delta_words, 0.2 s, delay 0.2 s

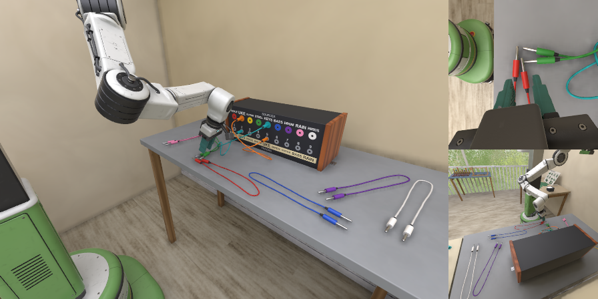R -92 373 774, -35 91 23, 55 0 84, 30. Base. Camera 1289, -2 45 90, 100 3 0

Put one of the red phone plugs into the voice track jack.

R right 8 down 40 away 2 tipleft 1 B500500500
